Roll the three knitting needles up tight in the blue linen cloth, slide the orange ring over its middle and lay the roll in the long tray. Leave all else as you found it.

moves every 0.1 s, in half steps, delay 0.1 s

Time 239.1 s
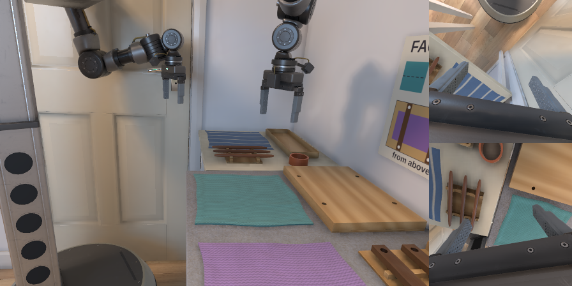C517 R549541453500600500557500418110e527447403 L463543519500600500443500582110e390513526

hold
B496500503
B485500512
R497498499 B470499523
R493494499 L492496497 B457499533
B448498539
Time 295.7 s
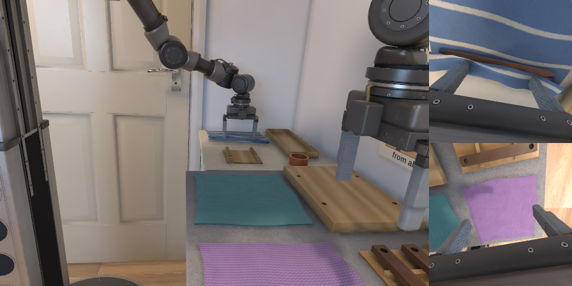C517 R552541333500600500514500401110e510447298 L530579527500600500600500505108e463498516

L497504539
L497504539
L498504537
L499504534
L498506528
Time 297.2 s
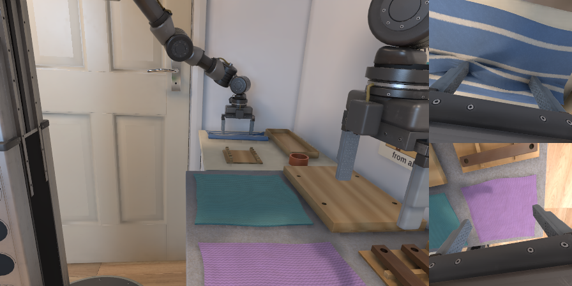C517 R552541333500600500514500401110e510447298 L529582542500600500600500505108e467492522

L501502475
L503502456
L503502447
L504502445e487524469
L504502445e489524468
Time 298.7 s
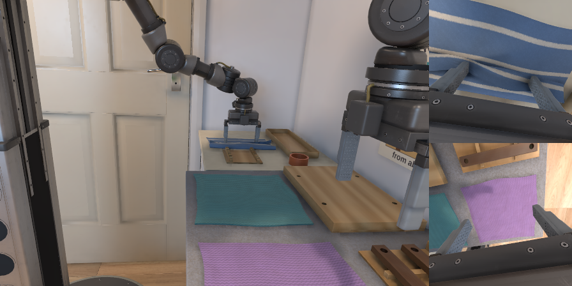C517 R552541333500600500514500401110e510447298 L531579513500600500600500505108e461503506

L503482425
L505494437
hold
L500502500
L499502503498498501500
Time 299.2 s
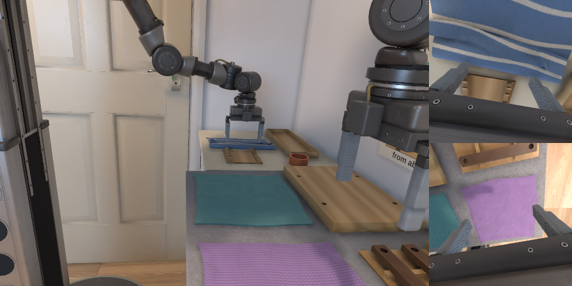C517 R552541333500600500514500401110e510447298 L531575501500600501600500505108e461505500

hold
L499498498500500500500
hold
L499502498
L499514498
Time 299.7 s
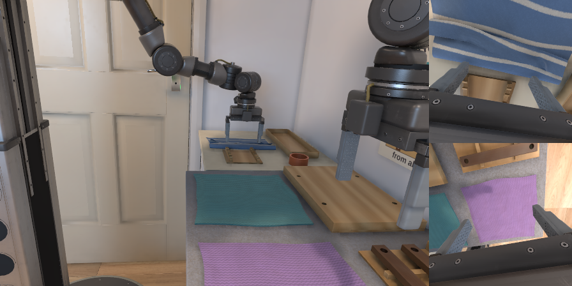C517 R552541333500600500514500401110e510447298 L531575501500600500600500506108e461505500

L501524497
L501520497
L499512498
L501504502
L499502507
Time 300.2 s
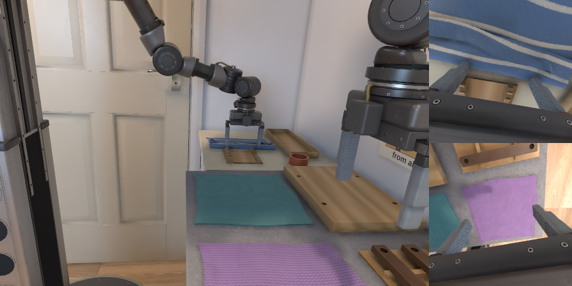C517 R552541333500600500514500401110e510447298 L531579501500600500600500506108e461504501

L499502525
L498502541
L497502548
L496502546
L496502529
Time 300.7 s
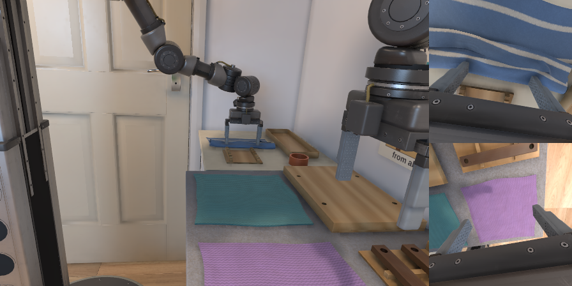C517 R552541333500600500514500401110e510447298 L531579510500600500600500506108e462503506

L498502510
hold
L498502501
hold
hold
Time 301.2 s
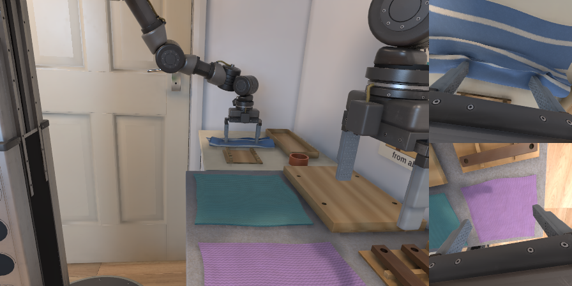C517 R552541333500600500514500401110e510447298 L531579512500600500600500506108e462502507

hold
hold
hold
hold
hold
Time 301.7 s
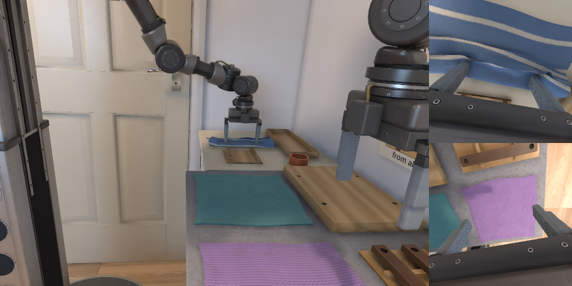C517 R552541333500600500514500401110e510447298 L531579512500600500600500506108e462502507

hold
hold
hold
hold
hold
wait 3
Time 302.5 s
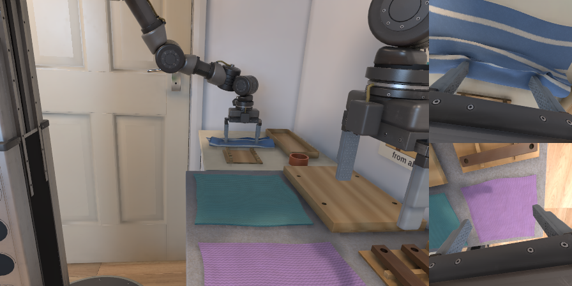C517 R552541333500600500514500401110e510447298 L531579512500600500600500506108e462502507

hold
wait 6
L499502512
L496504524
L497504530
L495504527
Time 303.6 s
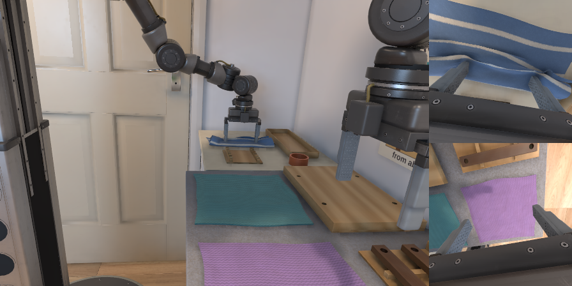C517 R552541333500600500514500401110e510447298 L531579516500600500600500506108e462501509

L497502517
hold
hold
hold
L499504507
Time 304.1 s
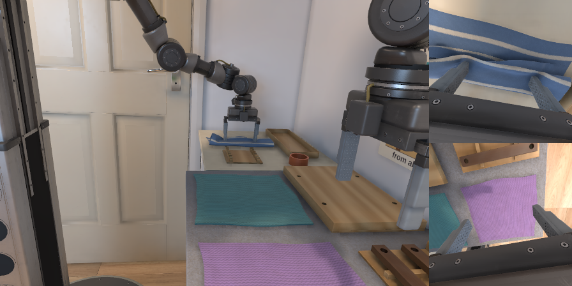C517 R552541333500600500514500401110e510447298 L530579518500600500600500506108e462501510

L499504516
L497504521
L498504519
L498504510
hold
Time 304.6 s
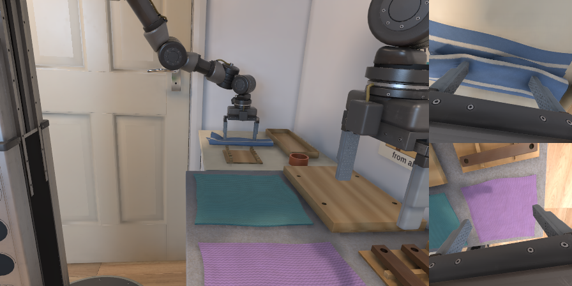C517 R552541333500600500514500401110e510447298 L530580522500600500600500506108e463500512

hold
L499502503
L500500504
L501486502
L501472493
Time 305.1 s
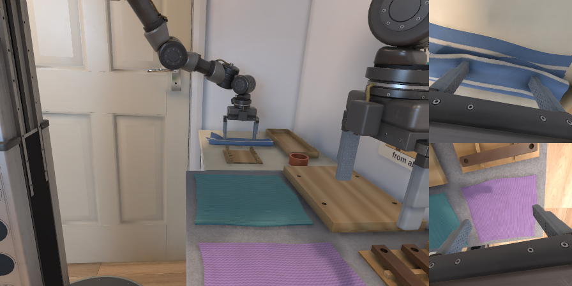C517 R552541333500600500514500401110e510447298 L530579522500600500600500506108e462500513

L501476457
L504490427e493522450
L505496442
L502498477
hold
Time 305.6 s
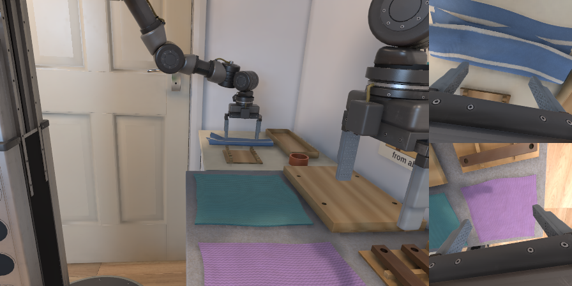C517 R552541333500600500514500401110e510447298 L531575511500600500600500506108e461503505

L499502503
hold
hold
L498492541
L494488583
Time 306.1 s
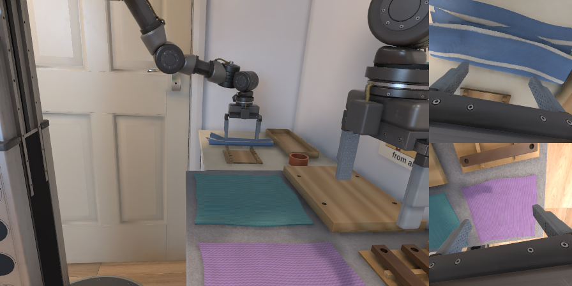C517 R552541333500600500514500401110e510447298 L531575514500600500600500506108e461503507

L492496606
L494512597
L497532562
L498546523
L499538503
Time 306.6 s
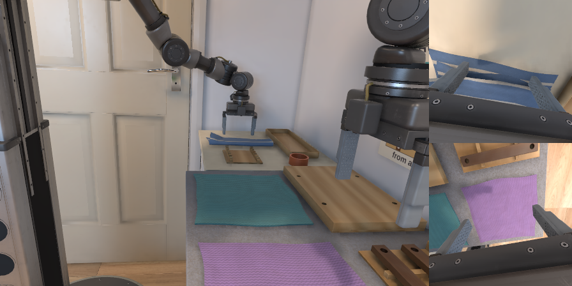C517 R552541333500600500514500401110e510447298 L529580534500600500600500506108e464496518

L500520500
L499508503
L498506505
L497506517
L497506526
